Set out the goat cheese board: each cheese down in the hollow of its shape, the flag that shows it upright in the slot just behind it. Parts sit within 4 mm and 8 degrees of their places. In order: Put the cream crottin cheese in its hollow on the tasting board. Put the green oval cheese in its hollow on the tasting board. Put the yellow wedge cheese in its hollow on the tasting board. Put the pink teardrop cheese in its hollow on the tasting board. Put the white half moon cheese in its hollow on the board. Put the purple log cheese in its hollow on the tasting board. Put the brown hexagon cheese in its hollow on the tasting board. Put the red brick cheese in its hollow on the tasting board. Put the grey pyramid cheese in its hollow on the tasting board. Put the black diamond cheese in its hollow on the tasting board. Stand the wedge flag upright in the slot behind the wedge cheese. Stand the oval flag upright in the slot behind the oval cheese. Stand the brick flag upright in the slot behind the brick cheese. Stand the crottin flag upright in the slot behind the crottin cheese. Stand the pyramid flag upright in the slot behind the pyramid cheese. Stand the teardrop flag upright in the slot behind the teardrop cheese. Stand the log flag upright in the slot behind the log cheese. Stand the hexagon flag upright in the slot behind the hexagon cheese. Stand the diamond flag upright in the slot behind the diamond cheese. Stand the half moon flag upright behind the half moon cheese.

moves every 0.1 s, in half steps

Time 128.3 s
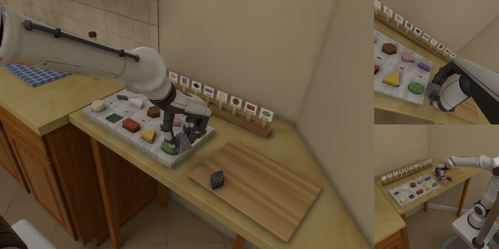C536 R496632411501600500574499567036t521537676i534594679m509595678r485560580l469559572e418528308

R416500567502492501500
R418500567502494501500
R416498567501494504500
R417498569501492504500
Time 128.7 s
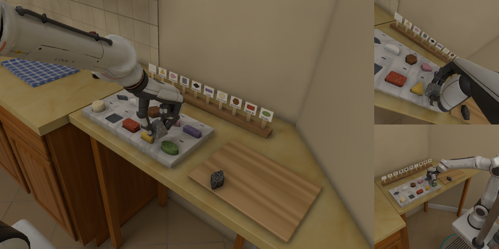C536 R478632426501600500571499570036t521537676i534594679m509595678r485560580l469559572e420528311

R418500567500492502500
R418500567500492502500
R418500565502494501500
R418500565502494501500t504517496r500501499
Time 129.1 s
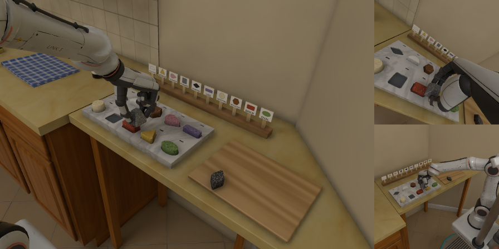C536 R459632441501600501568499574036t521537676i534594679m509595678r485560580l469559572e421528318

R416500567500492502500
R420502566501492504500
R425514561503494503500
R433528552502494501500
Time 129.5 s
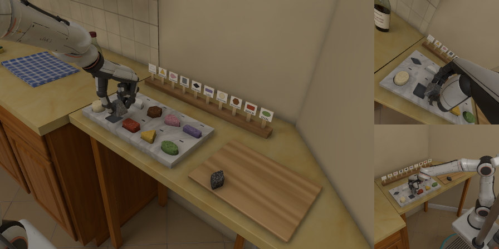C536 R442634455500600501564499577036t522537676i534594679m509595678r486561580l469559572e420530330

R457534534
R481534515502496501500
R496520501t501517496
hold
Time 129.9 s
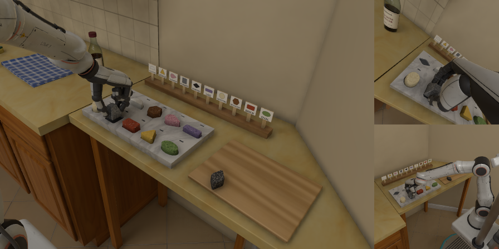C536 R437640459500600501562499578036t522537676i534594679m509595678r486561580l469559572e419532336

hold
hold
hold
R503496497
R505496495
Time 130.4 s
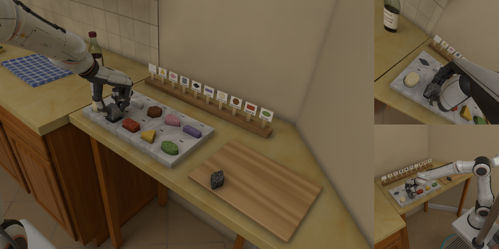C536 R438640459500600501562499578036t521537676i534594679m509595678r486561580l469559572e419532336

hold
hold
hold
R501504498500502502500
R503512497502504501500t501513498i499492498m500496499
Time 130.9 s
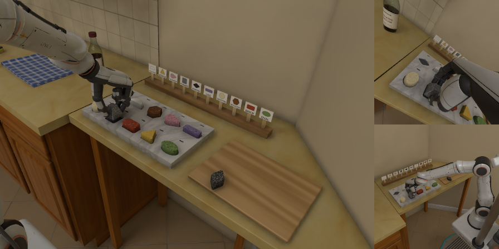C536 R438640459499600502563499578036t521537676i534594679m509595678r486561580l469559572e420532336

R503516495t500504499i500497499m500499499
R501514496t500499500i500501500m500501500
R501508498t500499500i500502500m500501500
Rt500499500i500502500m500502500
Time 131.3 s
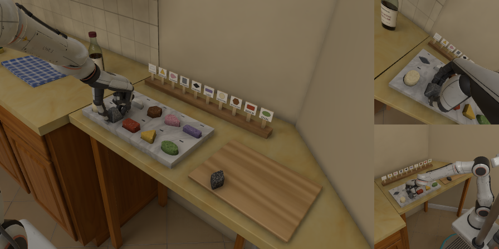C536 R438644459499600502564499577039t521535677i534595679m509596678r486561580l469559572e420532337

R501500498t500498500i500503500m500503500
Rt500494500i500507500m500506500r500499502l500499502
Rt501495500r500496504
Rt501498500r500497508l501497507
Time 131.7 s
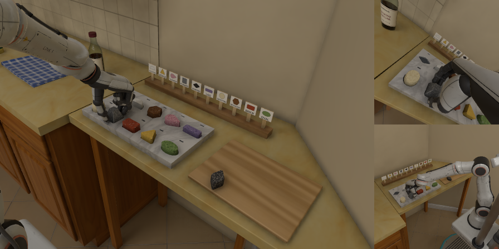C536 R438644459499600502564499577050t521530677i534601679m509601678r486559581l469558574e420532337

R501494496i500501499r500499506l501498505
R503478495500502500500t500501500r500500504l502497505
R510464489500508500500r500500503l501498504
R537464468500520500500r500500503
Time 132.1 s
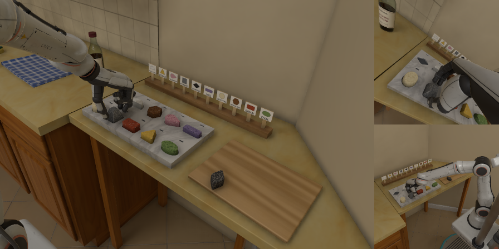C536 R439640458499600502566499575050t521531677i534602678m509602678r486557588l470555580e420532335

R565474446500530500500r500500503
R580488434500536500500r500500503l500501502
R585496430500538500500r500500503
R585498429498538500500r500500503l500501502
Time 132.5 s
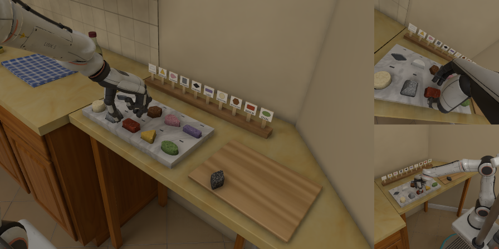C536 R455637445499600503583499556050t521531677i534602678m509602678r486557592l470555583e421530327

R583498429498538499500
R585500429498538499500
R585500429498538499500
R585500429498538499500
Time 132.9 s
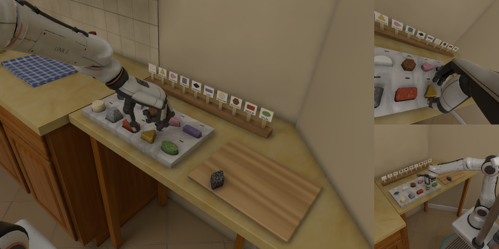C536 R473637429499600503595500530050t521531677i534602678m509602678r486557594l469555584e422529322

R583500429497538497500
R585500429497540497500
R585498430498540499500
R585498430498538499500
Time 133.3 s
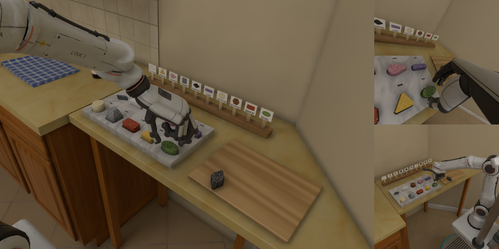C536 R492637414500600503600500501050t521531677i534602678m509602678r486557594l469555584e424529321

R585500429498538499500
R585500429498538499500
R585500430498538499500
R582502433498538499500
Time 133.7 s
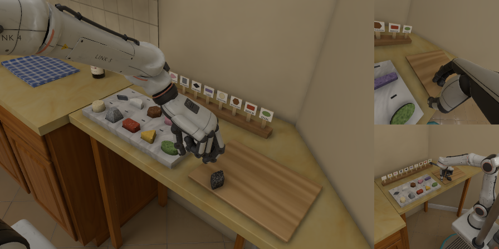C536 R510637399499600502596501473050t521531677i534602678m509602678r486557594l469555584e427529323

R578504434497536497500t500503500i500498500m500498500
R559510450497528497500i499499500m500499500
R539514467498520499500t500508499i499497500m500497500r500500497l501501498
R518512483498510499500t500501500i500501500m500499500r499500500l501500500
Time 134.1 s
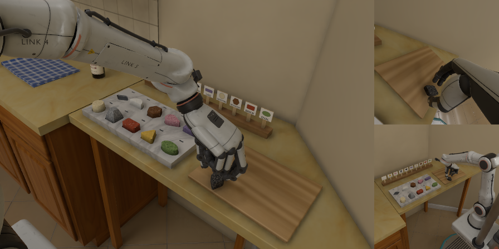C536 R523639388500600502588501453045t522534677i533601678m509601678r486557594l470555584e433531326

Rt500506499i500497500m500497499r500500499l501500499
Rt500497500i500499500m500499500r500500501l500500502
Rm500500501r500500501l500500501
Rm500501501r500500501
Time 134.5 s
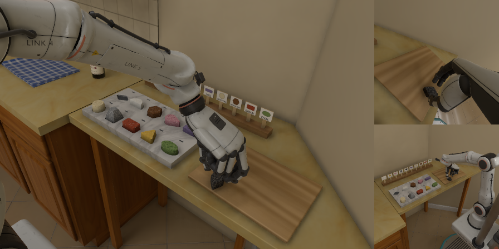C536 R524640387500600501588500452043t522535676i533599678m509599678r486557593l470556584e433531327

hold
R498498500
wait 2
R500500498
hold
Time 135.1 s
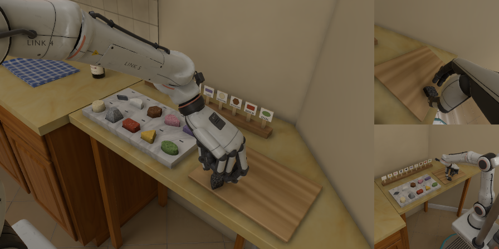C536 R524640388500600501588500452044t521534676i533599678m509599678r486557594l470555585e433531327

hold
R500514498
R500528498t500502500i500498500m500497499
R500528498t500504500i500496500m500494499
R498520499m500495500
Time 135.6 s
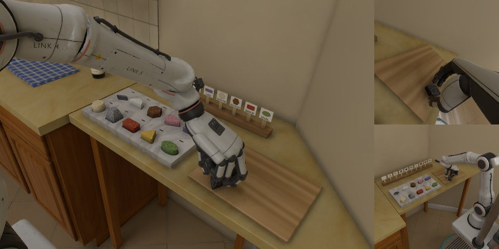C536 R524644388500600501588500452041t522535676i533597678m509597677r486557594l470555585e435531329

Rt500503500i500496500m500496500
Rt500503500i500496500m500496500
R500498498i500496500m500495500
Rt500503500i500496500
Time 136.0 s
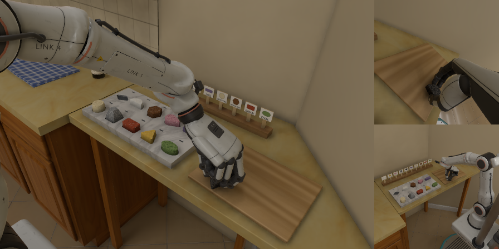C536 R524646388500600501588500452032t522539676i533592678m509592678r486557594l470555585e435532329

Rt500498500i500496500m500501500
Rt500501500i501500500m500499500
Rt500506499i500499499m500497499r500500497l500500498
Rt500509498i500499499m500496499r500500496l501500496
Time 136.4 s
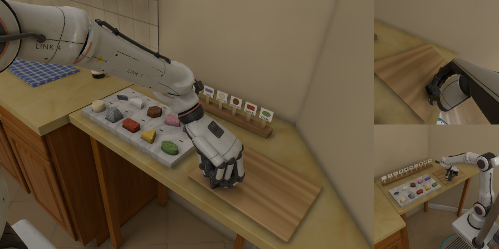C536 R524646388500600501588500452031t522538676i534591678m509591678r486557593l470555584e435532329

R500496498t500507499r500500496l501501496
R500484498i499497500r500500496l501501496
R497468503t500506499m500496499r500500496l501501496
R483454521500490500500t500507498i499496499m500495498r500501496
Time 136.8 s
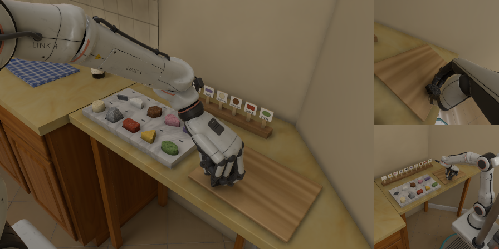C536 R524642388500600501588500452030t522540676i533591678m509590678r486557588l470557579e434531328

R468450537500480500500t501508498i500495499r500501496l500501497
R474468527500484500500r500501496l500501497
Rt501509498r500501496l500501497
Rt501510498m499494499r500501496l500501497
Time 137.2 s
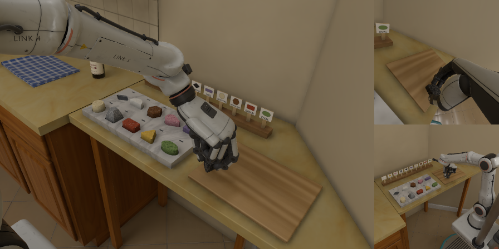C536 R519636393501600500592499461029t522540676i534590678m509590678r486558583l470558575e431530325

Rt500508499i499497499m499495499
R498496500r499502498l500501498
R492488508500494500500
R483480521500488500500m500496498r499502499
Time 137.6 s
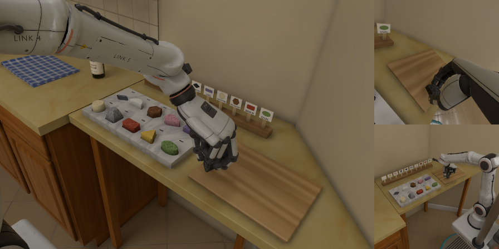C536 R518635394500600501593500463029t522540677i534590678m509590678r486560580l469559572e430530325

R463482542500482500500
R447486565502476500500
R437492576502472500500
R434496579500472500500t501509498i499496499r500501499
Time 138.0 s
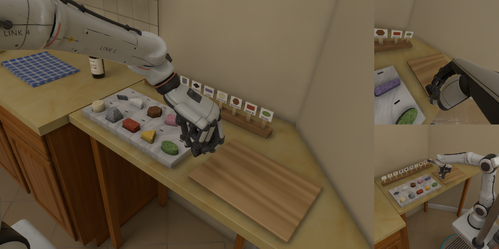C536 R508632407501600501598499479029t522540677i534590678m509590678r486560580l469559572e428530325

R432500582500472502500t501510497i499495499m500495498
R434500581500470502500t501512497m500494498
R436498579502470501500
R434498579502470501500
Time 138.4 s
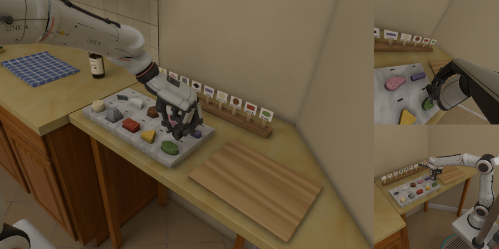C536 R493632426501600500600499501029t522540676i533591678m509590678r486561579l469559572e427531330

R434500579502470501500
R436500579503470503500
R434498579503470503500
R434498579502470501500
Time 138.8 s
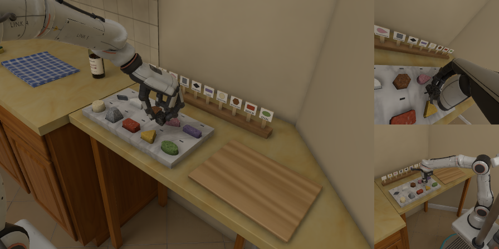C536 R479632443500600500597500523029t522540676i533591678m509590678r486561579l469559572e425532336

R436498579502470501500
R436498581502472501500
R436498581502472501500
R436498579502470501500
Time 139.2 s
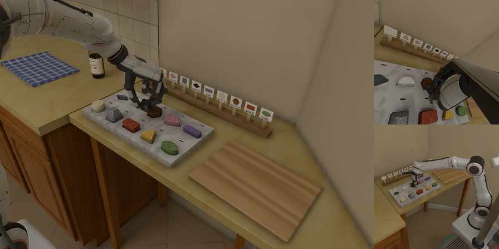C536 R464632462501600500590500544029t522540676i533591678m509590678r486561579l469559572e424536345

R434498579502470501500
R434498579502470501500
R434500581502470501500
R436502579503470503500
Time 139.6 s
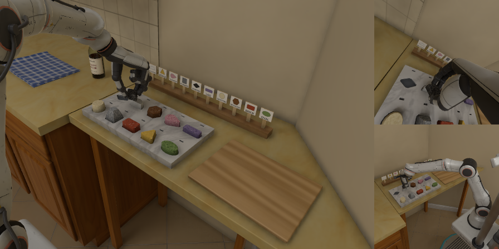C536 R450632480501600499577500563029t522540676i533591678m509590678r486561579l469559572e422541356

R440514573505472503500
R449524565504474501500
R465534542502480501500
R484532519502486501500
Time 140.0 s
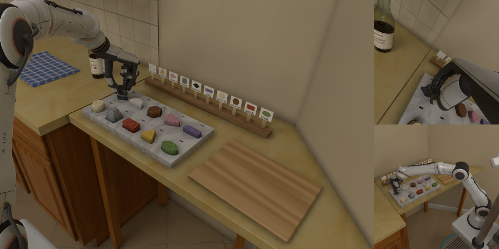C536 R438637494500600499564500577029t522540676i533591678m509590678r486561579l469559572e420547365

R497518505
R502504500
hold
R501498496502500501500
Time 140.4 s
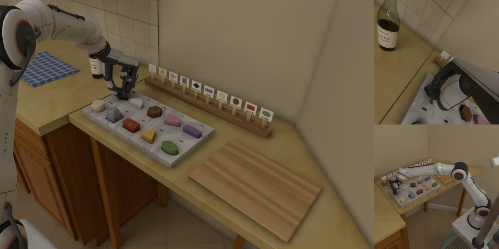C536 R438640495500600500562500579029t522540676i533591678m509590678r486561579l469559572e420548366

hold
R501498498
hold
hold
R503496495
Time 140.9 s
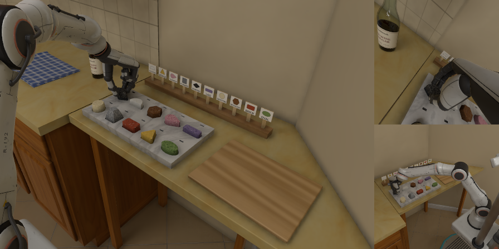C536 R438640495500600501562499579029t522540676i533591678m509590678r486561579l469559572e420548365

hold
hold
hold
R501504498502498500500
R501512498504496501500t500508498i499496499m500496499
